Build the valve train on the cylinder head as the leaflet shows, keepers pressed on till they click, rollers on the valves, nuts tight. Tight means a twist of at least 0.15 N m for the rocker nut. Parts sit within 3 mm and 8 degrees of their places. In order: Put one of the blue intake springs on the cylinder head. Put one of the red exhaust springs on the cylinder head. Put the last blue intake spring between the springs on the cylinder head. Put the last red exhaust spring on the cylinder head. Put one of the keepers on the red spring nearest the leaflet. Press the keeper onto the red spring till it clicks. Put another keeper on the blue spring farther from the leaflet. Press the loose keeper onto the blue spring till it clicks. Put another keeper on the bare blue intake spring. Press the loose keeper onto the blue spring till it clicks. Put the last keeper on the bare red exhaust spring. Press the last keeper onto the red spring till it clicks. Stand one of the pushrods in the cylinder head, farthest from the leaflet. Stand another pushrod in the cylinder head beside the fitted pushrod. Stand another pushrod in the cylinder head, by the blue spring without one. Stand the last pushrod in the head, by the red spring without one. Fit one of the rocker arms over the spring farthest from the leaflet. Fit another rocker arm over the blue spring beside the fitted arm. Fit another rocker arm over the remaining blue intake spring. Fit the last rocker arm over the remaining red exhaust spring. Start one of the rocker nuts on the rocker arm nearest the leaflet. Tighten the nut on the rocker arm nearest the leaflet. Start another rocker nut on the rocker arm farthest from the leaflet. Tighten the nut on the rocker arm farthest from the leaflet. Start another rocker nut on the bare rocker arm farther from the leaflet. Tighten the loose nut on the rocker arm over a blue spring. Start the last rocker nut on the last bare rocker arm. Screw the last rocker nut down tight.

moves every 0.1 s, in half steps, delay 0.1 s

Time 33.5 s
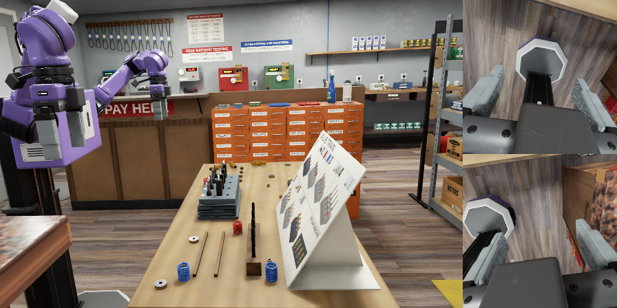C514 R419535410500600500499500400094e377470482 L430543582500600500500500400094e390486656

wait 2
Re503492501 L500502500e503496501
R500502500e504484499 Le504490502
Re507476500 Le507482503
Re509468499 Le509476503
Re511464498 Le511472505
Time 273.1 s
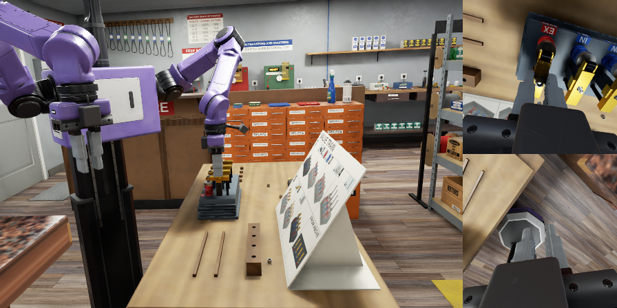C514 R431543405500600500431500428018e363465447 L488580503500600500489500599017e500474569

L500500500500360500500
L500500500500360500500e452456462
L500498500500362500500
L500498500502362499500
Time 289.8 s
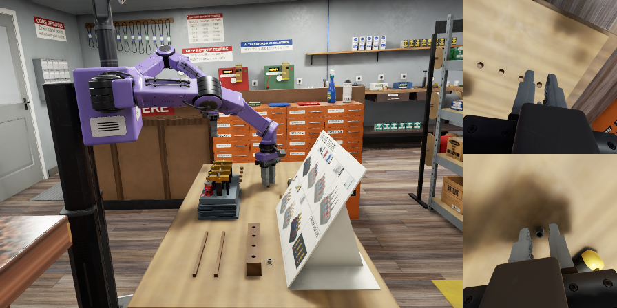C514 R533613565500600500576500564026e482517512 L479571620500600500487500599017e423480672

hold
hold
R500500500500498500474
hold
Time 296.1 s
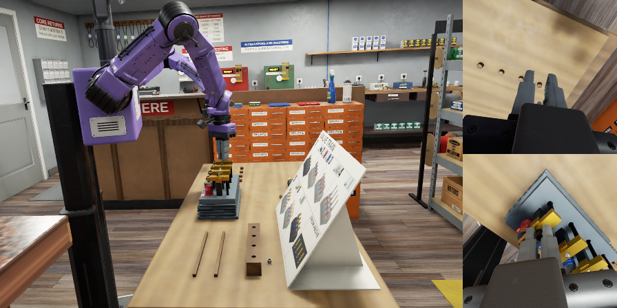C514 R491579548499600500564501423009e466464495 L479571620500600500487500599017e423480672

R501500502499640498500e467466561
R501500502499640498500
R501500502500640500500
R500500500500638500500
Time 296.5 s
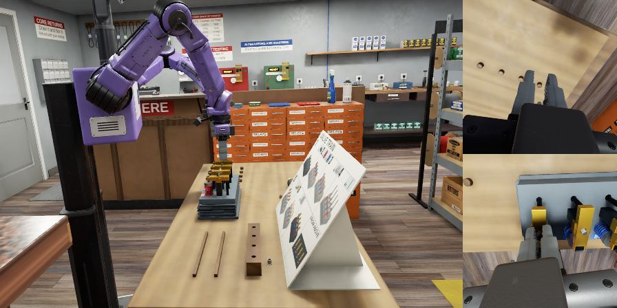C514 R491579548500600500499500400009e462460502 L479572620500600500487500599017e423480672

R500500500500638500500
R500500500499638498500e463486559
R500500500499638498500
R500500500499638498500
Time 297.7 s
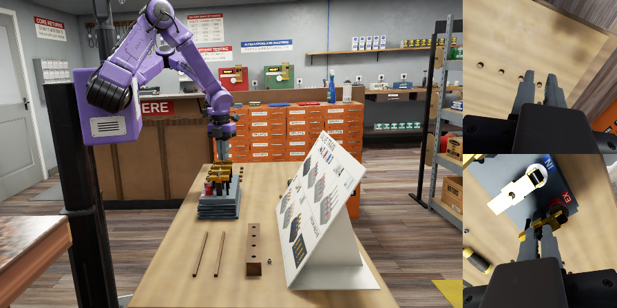C514 R491579548501600500410501545009e446456528 L479571620500600500487500599017e423480672

hold
R500500500500500500510
R500500500500500500508
hold
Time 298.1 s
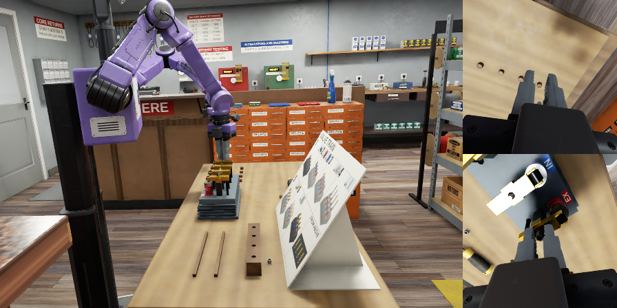C514 R491579548500600500411500545019e446456528 L479571620500600500487500599017e423480672

hold
R500500500500476500500e512498482
R500500500500434500500
R500500500501396502500
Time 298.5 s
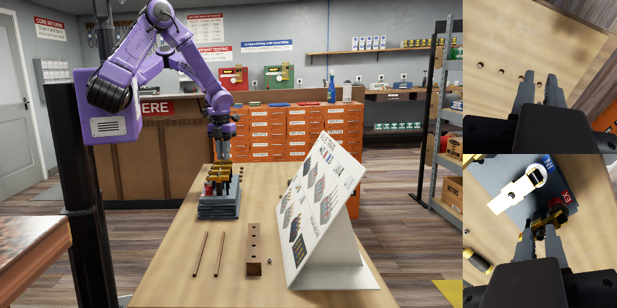C514 R491579548500600500408500540017e447456526 L479571620500600500487500599017e423480672

R500500500501374502500
R500500500500366500500
R500500500500364500500
R500500500500364500500e535508442
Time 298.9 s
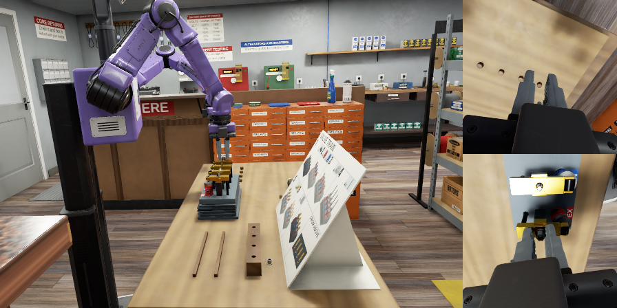C514 R491579548500600500402500480017e451456519 L479571620500600500487500599017e423480672

R500498500500364500500
R500500500500364500500
R499500498500364500500e538518438
R499500498500366500500
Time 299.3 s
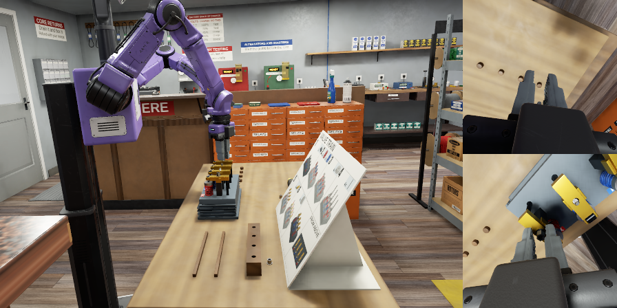C514 R491579548500600500454500411017e458458508 L479571620500600500487500599017e423480672

R500500500500366500500
R500500500500366500500e537532436
R500500500500364500500
R500500500500364500500
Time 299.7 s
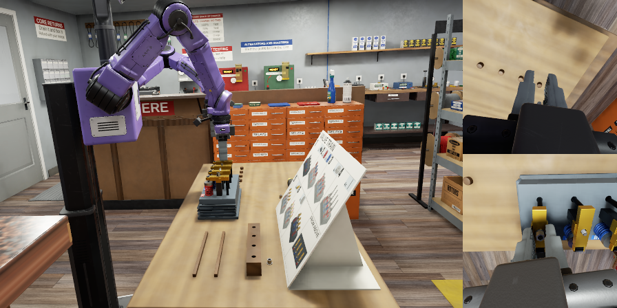C514 R490579548500600500530500404017e465463497 L479572620500600500487500599017e423480672

R500500500500364500500e532544440
R500500500500366500500
R502500499500366500500
R502500499500366500500e525548451
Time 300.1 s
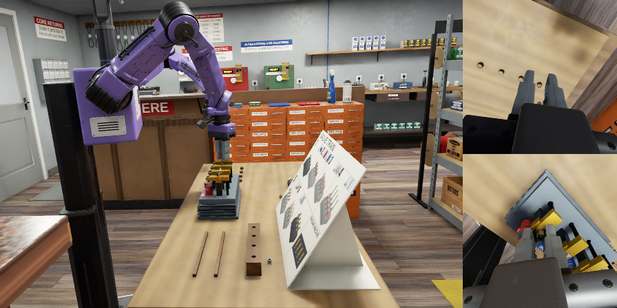C514 R490579548500600500589500454017e470470487 L479572620500600500487500599017e423480672

R500500500500364500500
R500500500500364500500
R500500500500364500500e517548464
R500500500500364500500
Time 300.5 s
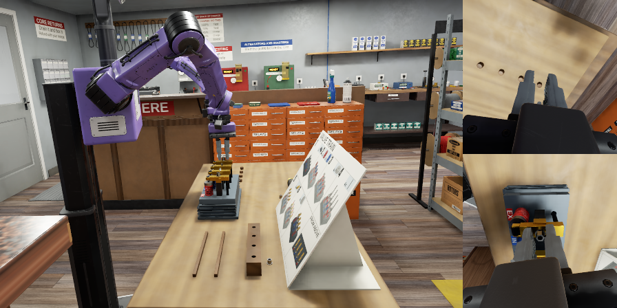C514 R491579548500600500596500530017e473478480 L479571620500600500487500599017e423480672

R500500500500364500500
R500500500500364500500e511546470
R500500500500364500500
R500500500500364500500
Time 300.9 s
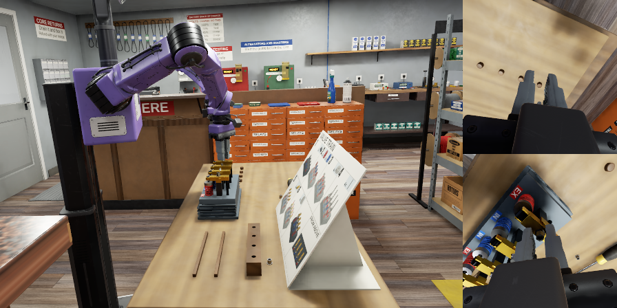C514 R491579548500600499547501588017e475486475 L479571620500600500487500599017e423480672

R500500500500364500500e508542476
R500500500502364499500
R500500500502364499500
R500500500500364500500e505538482
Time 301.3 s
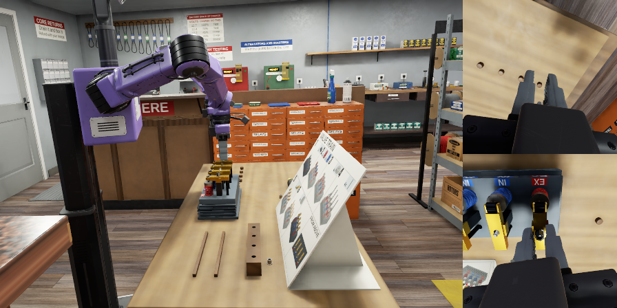C514 R491579548500600500470500596017e476492472 L479571620500600500487500599017e423480672

R500500500500364500500
R498500501500388500500
R500500500500430500500
hold
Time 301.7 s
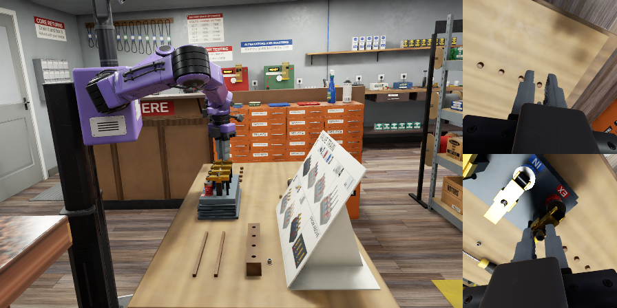C514 R491579548500600500415500552017e477497470 L479572620500600500487500599017e423480672

hold
R500500500500498500483
hold
hold
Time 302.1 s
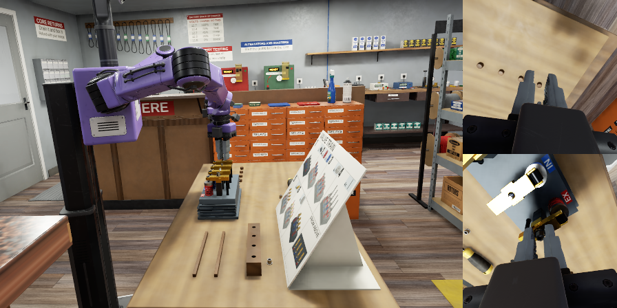C514 R491579548500600500411500545010e477497470 L479572620500600500487500599017e423480672

hold
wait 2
R500500500500546500500e499492503
R500500500500594500500
R500500500500630500500e497470514
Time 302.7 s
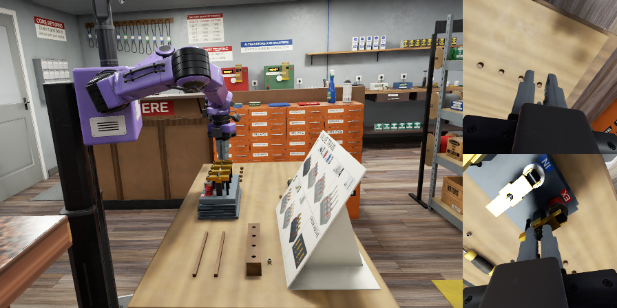C514 R491579548500600500422500562009e477496470 L479571620500600500487500599017e423480672

R500500500500642500500
R500500500500644500500
R500500500500644500500e494460519
R500500500500644500500
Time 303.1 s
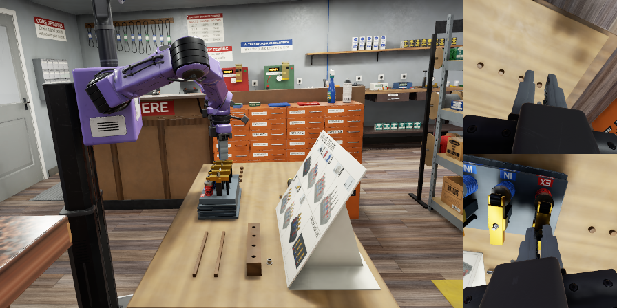C514 R491579548500600500492500600009e476489473 L479571620500600500487500599017e423480672

R500500500500644500500e493462522
R500500500500644500500
R500500500500644500500e489456527
R500500500500644500500
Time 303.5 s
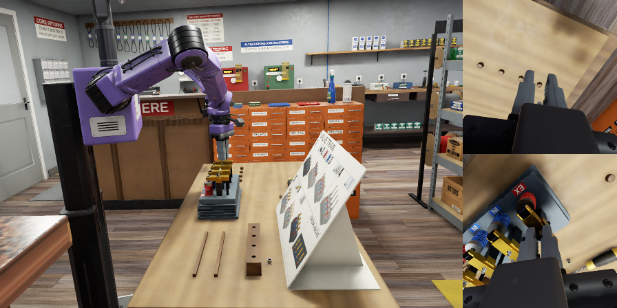C514 R491579548500600500568500573009e474482477 L479571620500600500487500599017e423480672

R500500500500644500500e485454535
R500500500500644500500
R500500500498644501500e482454541
R500500500498644501500
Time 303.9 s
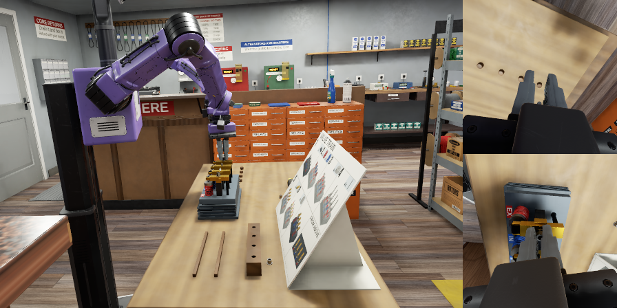C514 R491579548500600500600500499009e471474483 L479571620500600500487500599017e423480672

R500500500500644500500
R500500500500644500500e474452554
R500500500500644500500
R500500500500644500500
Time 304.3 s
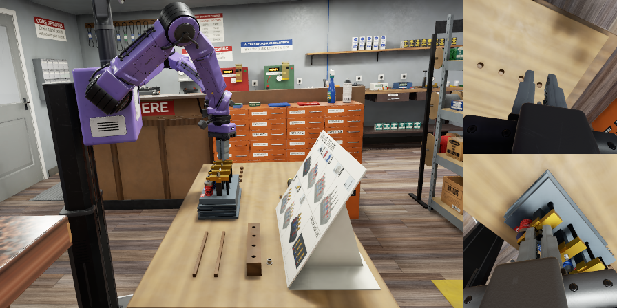C514 R491579548500600500567500426009e467466492 L479571620500600500487500599017e423480672

R500500500500644500500e465462562
R500500500500644500500
R500500500500644500500
R500500500500644500500e465474565
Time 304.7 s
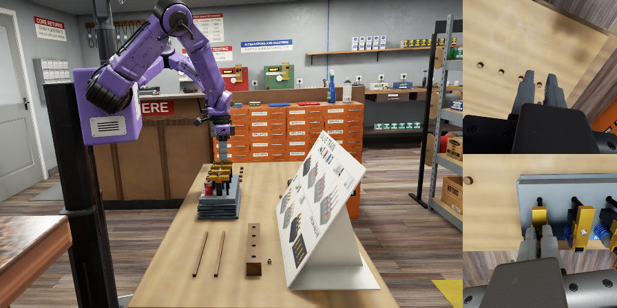C514 R491579548500600501500501400009e463461500 L479572620500600500487500599017e423480672

R500500500500644500500
R500500500500644500500
R500500500497644499500
R500500500497644499500e462492562
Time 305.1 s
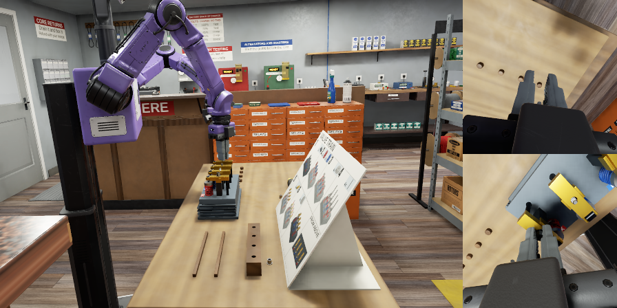C514 R491580548500600501419500441009e455456513 L479572620500600500487500599017e423480672

R500500500497642499500
R500500500499642498500
R500500500499642498500
R500500500499644498500e473500545
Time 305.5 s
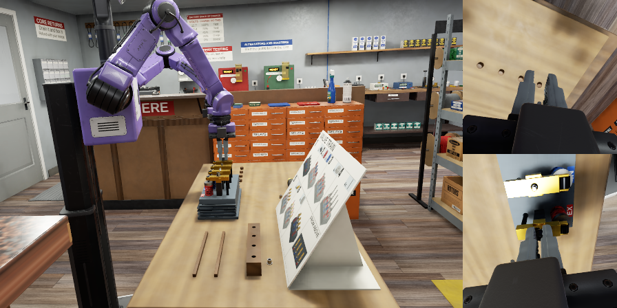C514 R491580548500600500402500519009e449456523 L479571620500600500487500599017e423480672

R500500500499636498500e484500526
R500500500500598500500
hold
R500500500500518500500
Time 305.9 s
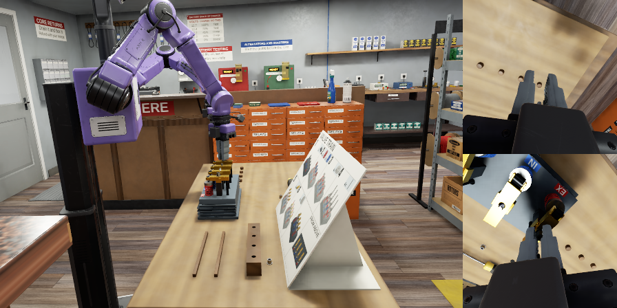C514 R491580548500600500432500573009e447456526 L479572620500600500487500599017e423480672

hold
hold
hold
R500500500500500500510
R500500500500500500508
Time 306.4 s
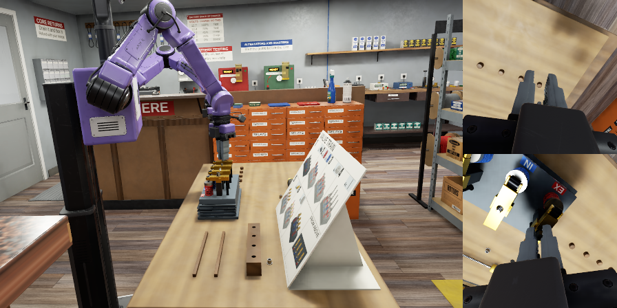C514 R491580548500600500433500574017e447456526 L479571620500600500487500599017e423480672

hold
hold
R500500500500474500500
R500500500500432500500
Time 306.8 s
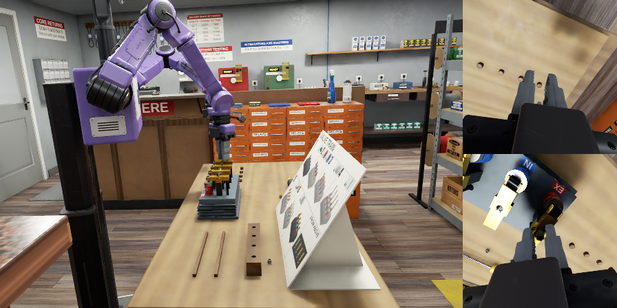C514 R491580548500600500433500574017e447456526 L479571620500600500487500599017e423480672

R500500500500390500500e527498455
R500500500500368500500
R500500500500358500500
R499500498500358500500
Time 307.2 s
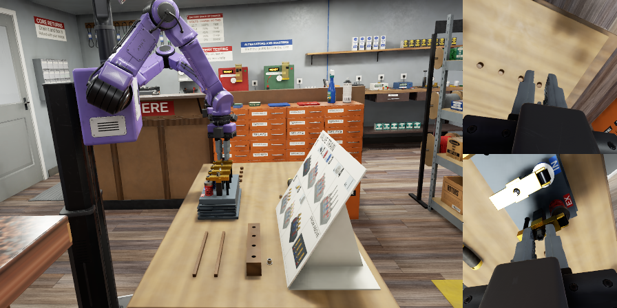C514 R491580548500600500401500513017e452456519 L479572620500600500487500599017e423480672

R500500500500358500500e539508437
R500500500500358500500
R500500500500358500500
R500500500500358500500
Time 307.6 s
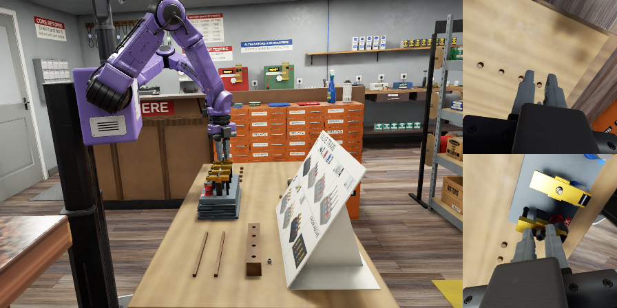C514 R491580548500600500423500436017e458458509 L479571620500600500487500599017e423480672

R500500500501358502500e538528431
R500500500501358502500
R500498500500358500500e540540427
R500500500500358500500
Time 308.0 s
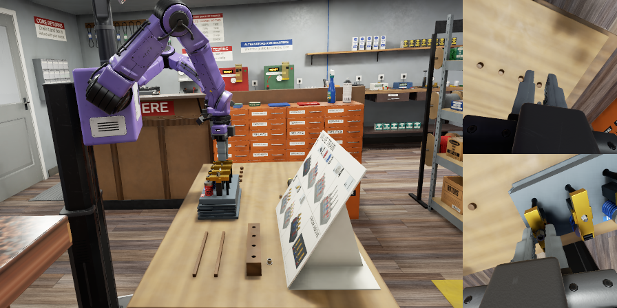C514 R491580548500600500495500400017e464463497 L479571620500600500487500599017e423480672

R500500500500358500500
R500500500500358500500e531546443
R500500500500358500500
R500500500500358500500e524550447
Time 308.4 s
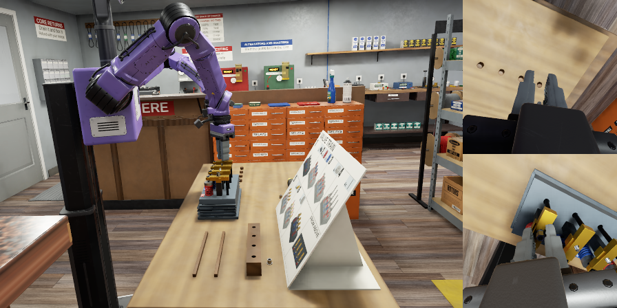C514 R490580548500600500570500428017e470470487 L479571620500600500487500599017e423480672

R500500500500358500500
R502500499500358500500e520552455
R500500500500358500500
R500500500500358500500
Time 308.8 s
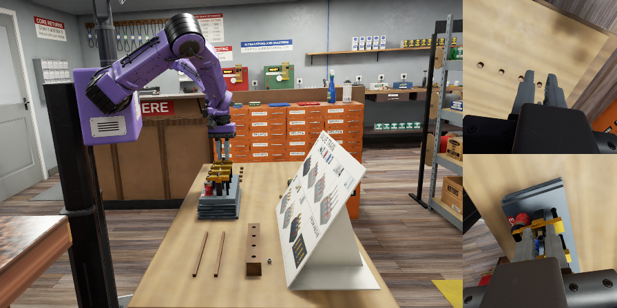C514 R491580548500600500600500502017e473479480 L479571620500600500487500599017e423480672

R500500500500356500500e514548467
R500500500500356500500
R499500498500358500500
R499500498500358500500e508544473
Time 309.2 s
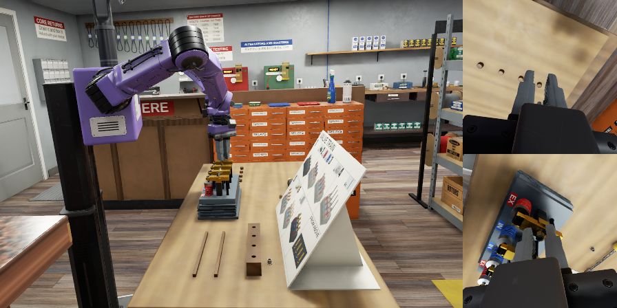C514 R491579548500600499566501575017e475486475 L479571620500600500487500599017e423480672

R500500500500358500500
R500500500500356500500
R500500500500356500500e504540478
R500502500500356500500
